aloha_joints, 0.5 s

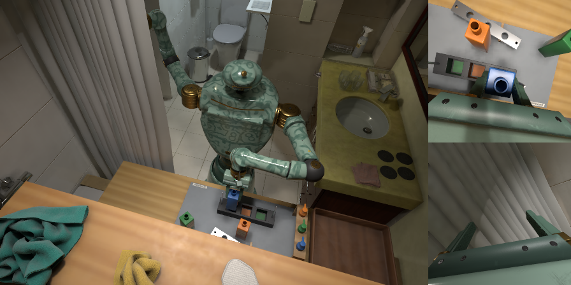R joints 101 140 -13 111 -97 77 14, 108 -548 674, 87 -48 14, -40 -85 -35, 110. L joints 98 30 -89 121 -149 113 54, 460 85 159, 37 1 -93, 1 -100 -1, 47. Torso joints 300. Base. Camera 1043 144 1213, -62 -17 -76, -28 96 2
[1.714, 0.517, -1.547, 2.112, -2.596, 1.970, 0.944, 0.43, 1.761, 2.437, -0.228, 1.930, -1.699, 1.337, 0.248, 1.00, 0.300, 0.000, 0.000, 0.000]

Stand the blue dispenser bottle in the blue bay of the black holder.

[1.679, 0.515, -1.614, 2.109, -2.629, 1.901, 0.999, 0.38, 1.761, 2.437, -0.228, 1.930, -1.699, 1.337, 0.248, 1.00, 0.300, 0.000, 0.000, 0.000]
